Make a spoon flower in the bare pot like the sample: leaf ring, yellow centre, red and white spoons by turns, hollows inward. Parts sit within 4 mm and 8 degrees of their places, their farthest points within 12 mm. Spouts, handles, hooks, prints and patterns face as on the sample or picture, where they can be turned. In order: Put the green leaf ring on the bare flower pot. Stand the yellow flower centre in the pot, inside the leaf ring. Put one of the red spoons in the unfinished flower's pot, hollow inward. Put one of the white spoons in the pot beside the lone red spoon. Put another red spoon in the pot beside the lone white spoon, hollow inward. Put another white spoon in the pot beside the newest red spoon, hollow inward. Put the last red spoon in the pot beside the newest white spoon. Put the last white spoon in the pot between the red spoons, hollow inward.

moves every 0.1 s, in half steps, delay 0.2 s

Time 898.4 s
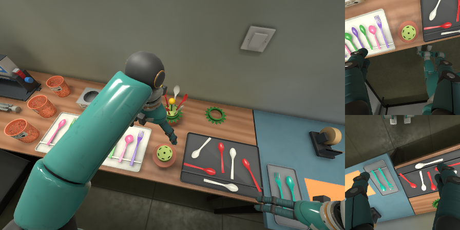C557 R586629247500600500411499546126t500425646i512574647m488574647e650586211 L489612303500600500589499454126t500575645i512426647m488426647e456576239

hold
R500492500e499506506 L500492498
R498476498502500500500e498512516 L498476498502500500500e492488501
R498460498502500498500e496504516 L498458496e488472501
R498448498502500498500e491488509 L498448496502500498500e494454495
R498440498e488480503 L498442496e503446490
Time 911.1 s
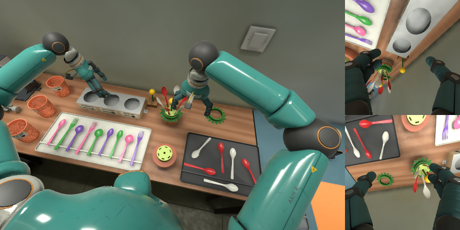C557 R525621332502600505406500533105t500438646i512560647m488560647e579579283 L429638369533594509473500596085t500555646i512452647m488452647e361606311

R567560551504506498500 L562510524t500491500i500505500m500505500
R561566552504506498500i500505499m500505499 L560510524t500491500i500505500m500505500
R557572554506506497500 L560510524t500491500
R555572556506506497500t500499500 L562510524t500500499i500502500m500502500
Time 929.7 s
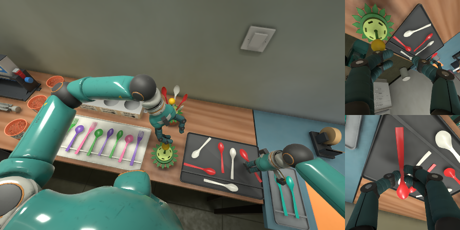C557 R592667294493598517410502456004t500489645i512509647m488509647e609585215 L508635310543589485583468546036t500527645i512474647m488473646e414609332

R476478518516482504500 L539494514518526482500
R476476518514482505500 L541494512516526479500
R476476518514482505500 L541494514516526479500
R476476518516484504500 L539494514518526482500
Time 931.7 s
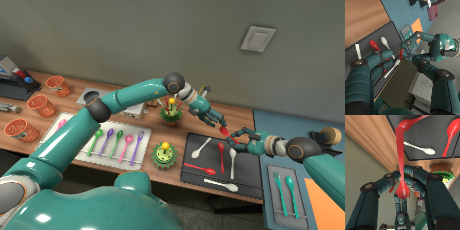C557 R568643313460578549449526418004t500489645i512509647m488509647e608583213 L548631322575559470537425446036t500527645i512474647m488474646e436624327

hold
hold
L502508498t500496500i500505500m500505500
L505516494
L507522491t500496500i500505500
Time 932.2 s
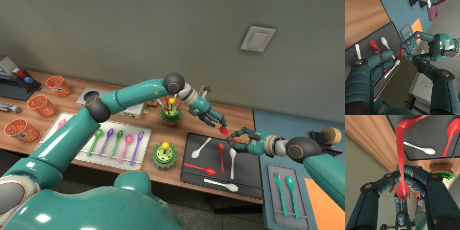C557 R568643313460578549449526418004t500489645i512509647m488509647e608583213 L548631322576559471537425446036t500527645i512474647m488474646e436624327

L511526489502500502500t500496500i500505500m500505500
L515524489t500496500i500505500m500505500
L519520490502498502500t500496500i500505500
L517516494t500496500i500505500m500505500
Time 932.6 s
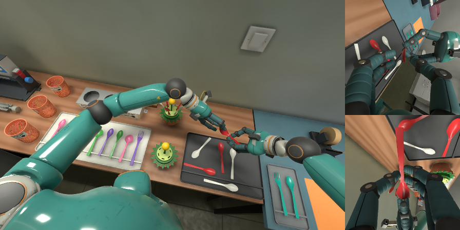C557 R568643313461578549449526418004t500489645i512509647m488509647e608583213 L550636320575559471538425445025t500522645i512480647m488480646e436626326

L512510497t500496500i500505500m500505500
Lt500496500i500505500
L502500498t500496500i500505500m500505500
Lt500496500i500505500m500505500
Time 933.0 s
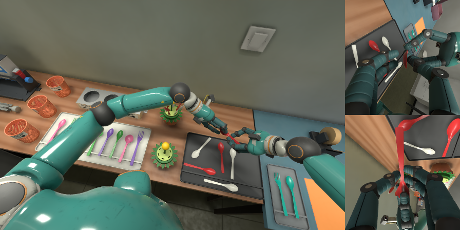C557 R568643313461578549449526418004t500489645i512509647m488509647e608583213 L553639318575560472539426445015t500517645i512485647m488485646e439627325

Lt500496500i500505500m500505500
Rt500507497i500493496m500493497 Lt500496500i500505500m500505500
Lt500496500i500505500m500505500
Lt500496500i500505500m500505500
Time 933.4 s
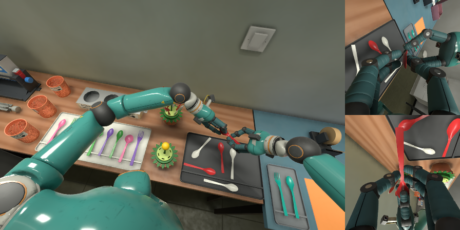C557 R568643313461578549449526418004t500489645i512509647m488509647e608583213 L554639318575560472539426445006t500513645i512490647m488490647e439626325

Lt500496500i500503500
Rt500506498i500495498m500495498 Lt500496500i500501500
Rt500502499i500498499m500498499 Lt500491496i500508496m500507497
Rt500499500i500501500m500501500 Lt500481489i500517491m500516492
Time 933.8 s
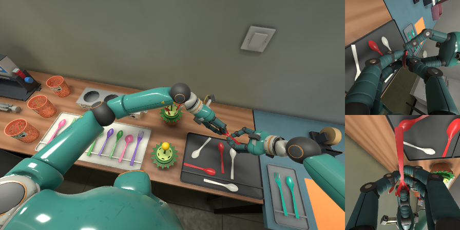C557 R568643313461578549449526418004t500488645i512509646m488509646e608583213 L554639318575560472539426445000t500509646i512494647m488495647e439626325

Rt500498500i500502500m500502500 Lt500473482i500524486m500523487
Rt500497500i500503500m500503500
Rt500496500i500504500m500504500 L500500500t500479487i500520490m500518490
Rt500496500i500505500m500506500 Lt500480488i500519490
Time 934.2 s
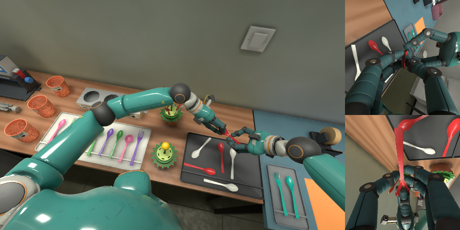C557 R568643313461578549449526418007t500487645i512510646m488510647e608583213 L554639318575560472539426445000t500507645i512496646m488497646e439626325

Ri500505501
hold
hold
hold
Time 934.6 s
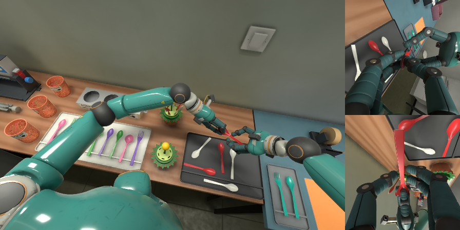C557 R568643313461578549449526418016t500482645i512515646m488516647e608583213 L554639318575560472539426445000t500506644i512496646m488497646e439627325

hold
R507486491t500493500i500507500m500507500
R514472481498498498500 L498500502
R517468473496498496500 L493498505504506500500
R515472471495498493500 L487498511508516503500
R511486473493496493500 L482494518512524503500
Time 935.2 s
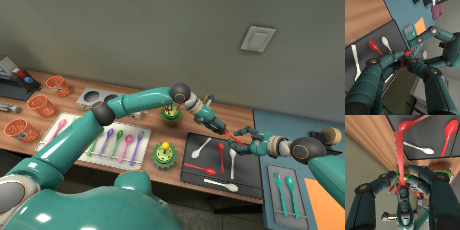C557 R569640311461578549449526418026t500478645i512520647m488521647e607581211 L553639318575560472539426445000t500506644i512496646m488497646e439627325

R502504476493496493500 L480492522516530504500
R498516480493496491500 L480492522516532504500
R496520482491496491500 L480492520516534506500
R494520481491496493500 L480492518518534506500
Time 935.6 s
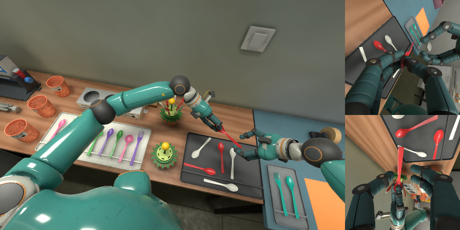C557 R571637305464582544452524415031t500475645i512523647m488524647e605579206 L550638322569564465530432433000t500506644i512496646m488497646e440623326

R494520481493496493500 L480490516518532504500
R496520482493496491500 L483490514518532504500
R496520482491496491500 L483490512518534506500
R494520481491498491500 L483492508518534506500
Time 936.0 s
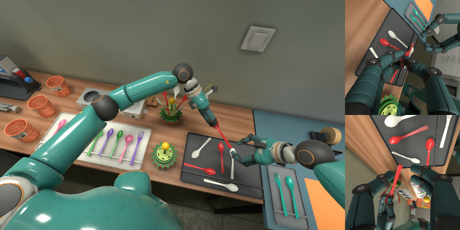C557 R570642300467587538456522413031t500475645i512523647m488524647e606579207 L545637326557570458513441420000t500506644i512496646m488497646e445616326

R496520482493498491500 L485492507518532504500
R494520481493496493500 L485492505518532504500
R494520481493496493500 L486490503518534506500
R494520481491496491500 L486490501518534506500
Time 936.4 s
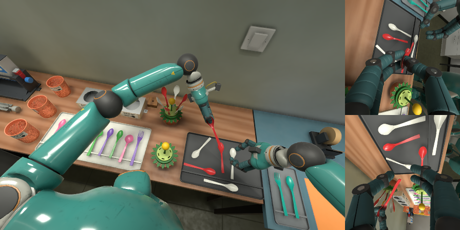C557 R569646296473591532460519411031t500475645i512523647m488524647e606579208 L541635328544578454493453412000t500506644i512496646m488497646e450609324

R496520482491496491500 L486490497516534504500
R496520482493496491500 L484494494516532504500
R494522479493496491500 L483494492518532506500
R494520481493498493500 L483492490518534506500
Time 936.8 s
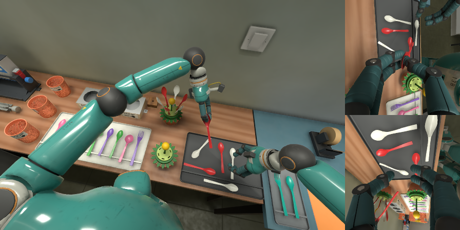C557 R568650292477594526463516408031t500475645i512523647m488524647e606580209 L538633328531584455474462411000t500506644i512496646m488497646e456602321

R494520481491498493500 L485492487518534504500
R496520482491496491500 L483494484518532504500
R494520481493496491500 L481494484516532506500
R494520481493496491500 L480494482516534506500e494480501
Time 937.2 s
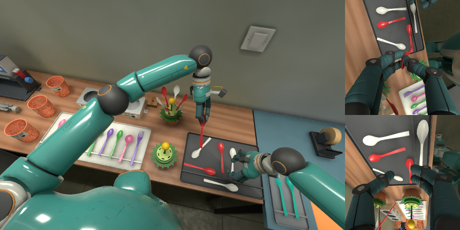C557 R567655288482596520466513407031t500475645i512523647m488524647e607581211 L534632326518590460452472417000t500506644i512496646m488497646e458598320

R496520482491496491500 L480496478516534504500e485474507
R494520481493496493500 L478498478516532504500e481474506
R494520481493496493500 L476496478518532504500e482470504
R496522482491496491500 L474498475518534504500e482468502
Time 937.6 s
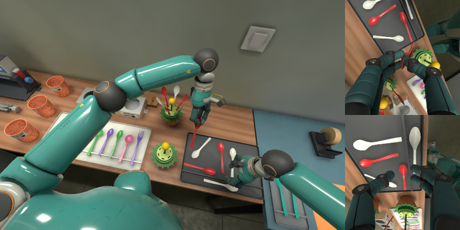C557 R566660283489599512470508405031t500475645i512523647m488524647e608583214 L529631322505595470431481430000t500506644i512496646m488497646e456594320

R494522481491498491500 L472502473516534506500e482478504
R496524483493498491500 L473502471516532506500
R495532485493496493500 L473506469516532504500e483482504
R495542489493496493500 L477514468516532504500e484474500
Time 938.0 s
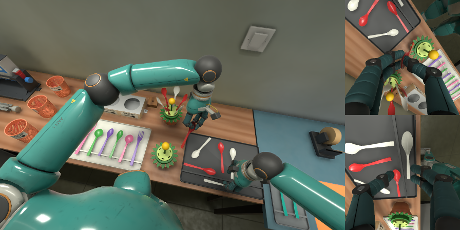C557 R565664279494600506472504404031t500475645i512523647m488524647e609585217 L524630318497598481417487445000t500506644i512496646m488497646e452588321

R497550492495498493500e505524533 L481524470514528503500e490484501
R498548496e501516526 L488526481508518503500
R500536500e500514516 L493520491502508502500
R500520500500500500500e501510506 L496512496500502500500
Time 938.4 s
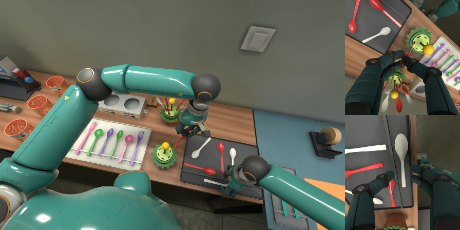C557 R564674276499600500475500403031t500475645i512523647m488524647e610590223 L517634310491600496406490468000t500506644i512496646m488497646e449584322

Re502508504
hold
hold
hold
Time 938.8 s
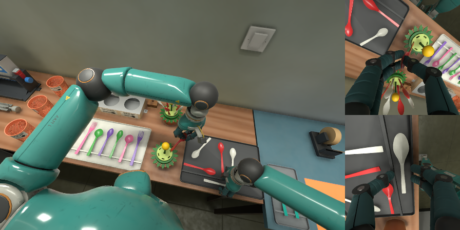C557 R564678276500600501475501403031t500475645i512523647m488524647e611592225 L516636309491600498405491471000t500506644i512496646m488497646e449584323

hold
R502502502t500505500i500495500m500495500 L500502502
R502506502 L500504502
R502510502t500505500i500495500m500495500 L500508504
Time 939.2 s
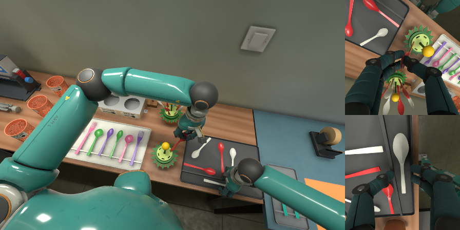C557 R564679276500600500475500403031t500475645i512523647m488524647e611593225 L516636309491600498405490471000t500506644i512496646m488497646e449585323

R502512502t500505500i500495500m500495500 L500510504500502500500
R502510502t500503499i500497499m500498499 L498510502t500481489m500519490
R500508500t500502500i500498500m500497500 L496512500
R500506500t500502499i500498499m500498499 L494514499
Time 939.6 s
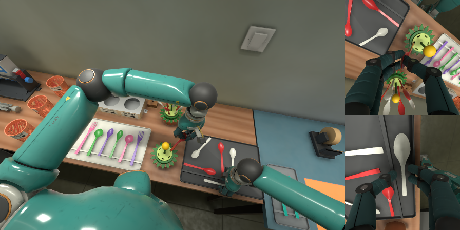C557 R564681277500600500475500403019t500482645i512517647m488518647e611594226 L516638310491600498405490472000t500506644i512496646m488497646e448586323

R500506498t500505499i500496499m500496499 L492518497
Rt500508497i500494498m500494498 L492520497
Rt500507498 L492520497
Rt500505499i500496499m500496499 L492516497
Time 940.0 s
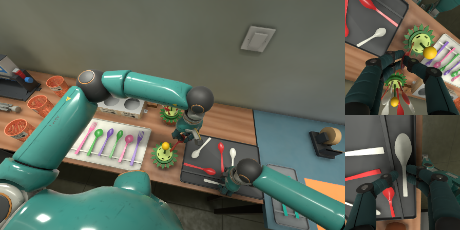C557 R564681277500600501475501403015t500484644i512515646m488515646e611594226 L515641309491600498405490472000t500506644i512496646m488497646e447587324

Rt500494503i500504502m500504502 L494510499
L498504500498500500500
L500502500
hold
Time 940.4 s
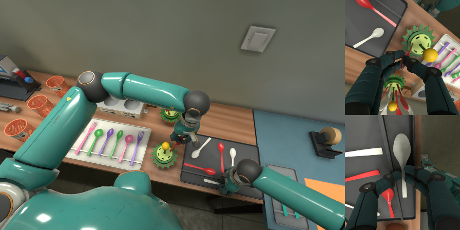C557 R564682277500600500475500403007t500488644i512512646m488512645e611594226 L513645309491600498405490472000t500506644i512496646m488497646e446589325

Rt500496501
R500502502t500502501i500496500m500496500
R500506502t500503501i500495500m500495500
R500510500t500503501i500495500m500495500
R500510500t500503501i500494500m500495500
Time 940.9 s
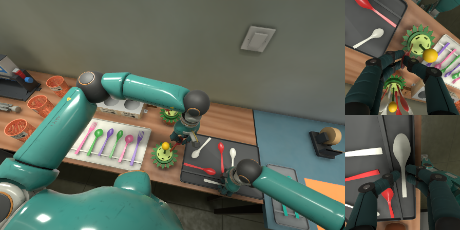C557 R564682277500600500475500403010t500487645i512514647m488514647e611594226 L513645309491600497405490472000t500506644i512496646m488497646e446590325

R500506502t500504501i500499500m500495500
Rt500500499i500498499m500499499
Rt500503498i500496498m500497498
Ri500495498m500496498
Rt500504498
hold
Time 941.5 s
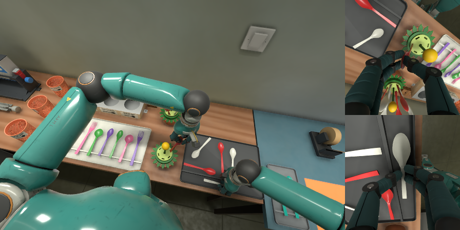C557 R564683277500600500475500403002t500491645i512511647m488510647e611595227 L513645309491600497405490472000t500506644i512496646m488497646e446590325

hold
R500498500
R500494500
R500486500
R500480500
R500478500i500498499m500498499
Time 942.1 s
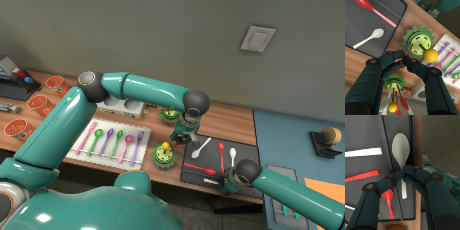C557 R564682277500600500475500403000t500493644i512508646m488508646e611595227 L514645309491600497405490472000t500506644i512496646m488497646e446590325

R500476500t500503499i500497499m500497499
R502484500
Rt500504498i500496498m500496498
hold
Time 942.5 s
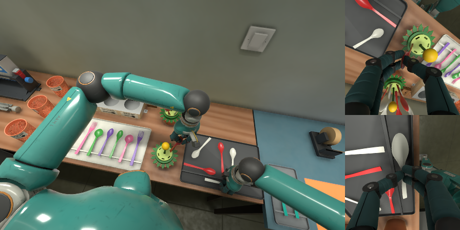C557 R564678277500600500475500403000t500494643i512507645m488507646e611592225 L514645309491600497405490472000t500506644i512496646m488497646e446590325

hold
R509498509498506500500 Lt500490495i500510495m500510495
R522498522498516502500 L500498500t500501500i500501500m500501500
R535498534500524504500t500503499 Lt500501500i500499500m500499500
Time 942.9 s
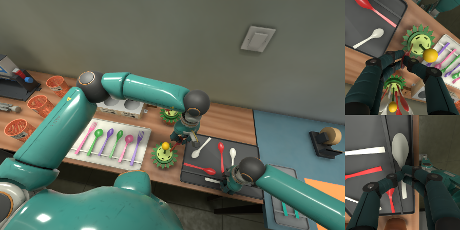C557 R565677277500600500474500403000t500495643i512507645m488507645e611592225 L514645309491600497405490472000t500506644i512496646m488497646e446590325

R544496540499532506500 L500496500t500502500i500497500m500497500
R548496545499534506500 L502490500t500503500i500496500m500496500
R548496547500534504500 L502480500t500508500i500490500m500489500
R548496547498534504500 L504462500t500517501i500482500m500480500
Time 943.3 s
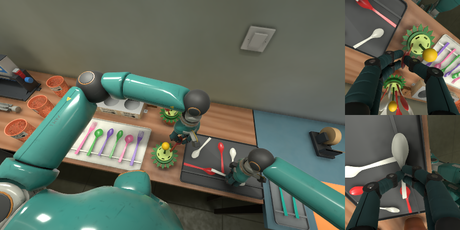C557 R573676284496600500455498411000t500495643i512507645m488507645e611592225 L514644309491600497405490472000t500509645i512494647m488495647e446589325

R550498547498536504500 L508448501i500483500
R550500545500536504500t500502499i500497499m500498499 L512452501
R548504545499534506500t500501500i500498500 L512466501
R548506545499534506500 L514480503500496500500
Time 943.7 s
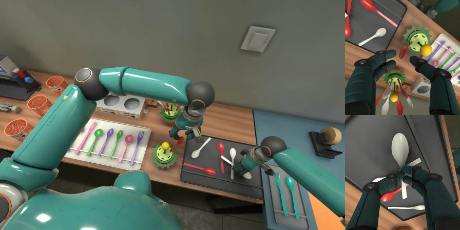C557 R584676295493600500433495426000t500495643i512507645m488507645e611593228 L515635309491600497404490472029t500524646i512478647m488478647e447585323

R548506545500534504500i500498499 L516490504498490498500
R548506545500534504500 L516494502494480495500
R544508542497534506500t500503499i500498499m500498500e497512530 L516496504491472493500
R539510536497534506500t500503499i500497499m500497499 L516496504489468491500
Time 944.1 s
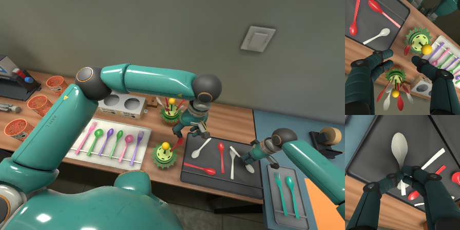C557 R594677304488599502417491445000t500495644i512506645m488506645e611597232 L518631310492600495406491467035t500527646i512474647m488474647e449583322

R529510529500532504500t500504498 L516496506491466491500
R517514516500524502500i500496499m500497499 L516494504491466491500
R508516505500514500500t500504498m500497499 L516496502489466491500
R502514500500506500500 L514496503489466491500
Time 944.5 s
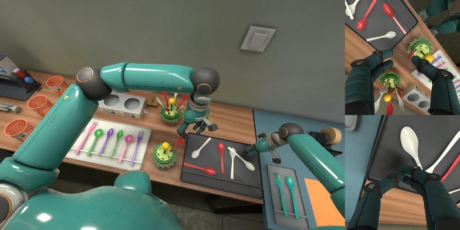C557 R602679312485599504406487467000t500496643i512505645m488505645e610600238 L522630310500599487417493445035t500527646i512474647m488474647e449584322

R500510502t500498501i500501500m500501500 L514496503491468493500
L510498501494480495500
R500502498t500499501m500501501
Rt500501500i500499500m500499500 L500500500
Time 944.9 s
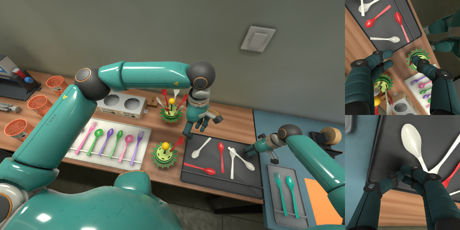C557 R602681312485599505405486472000t500496643i512505645m488505645e610601239 L525629311508598481430492429035t500527646i512474647m488474647e447586324

Rt500504498i500497499m500497499
R500500500500498500500t500505498i500496499m500496499
R498494500500494498500t500499500i500501500m500501500 L502500504496494500500
R494488497500486496500t500488502i500511501m500511501 L505500511492486497500
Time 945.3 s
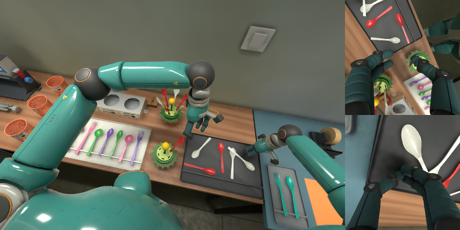C557 R602682312485599505405487472000t500495644i512505645m488506645e610601238 L525629311510598481432492427035t500527646i512474647m488474647e446586324

R489484493501478492500t500481502i500518501m500517501 L511500515488478495500
R483486490499472490500t500482501m500516501 L512500519484472494500
R479490486499468490500 L512500521482470494500
R475498484499468490500t500495500 L514500519483470492500
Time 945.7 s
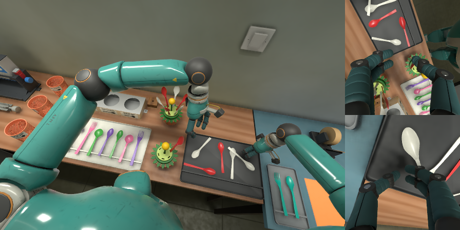C557 R601679311489599503409491460016t500483645i512516646m488516646e610600238 L527629313515596476442488419035t500527646i512474647m488474647e446587324

R475500484499468490500i500502500 L514500519483468492500
R476502482499470490500m500501500 L514500519483468492500e485510507
R479502486501474492500 L514502519482468494500
R487500491501482494500 L512500517484472494500
